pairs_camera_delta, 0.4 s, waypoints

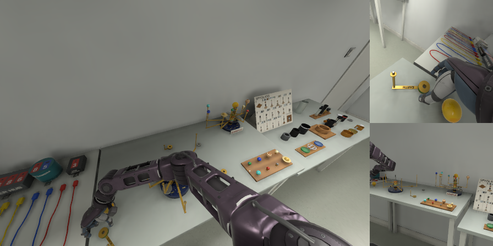R -313 392 462, 12 90 41, -90 27 -34, 39, tips 12 4 104, 13 74 105, 5 36 62, -9 33 56, -18 33 50. Base. Camera 637, 0 -78 -63

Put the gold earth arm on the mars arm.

position x=+0 y=+22 z=+14 grip=-11 thumb thumb_x=+0 thumb_y=+6 thumb_z=+0 index index_x=+0 index_y=-10 index_z=+0 middle middle_x=+0 middle_y=+0 middle_z=-1 ring ring_x=+0 ring_y=+0 ring_z=+0 little little_x=+1 little_y=+0 little_z=-1 | base forward=+0 left=+0 turn_left=+0.0
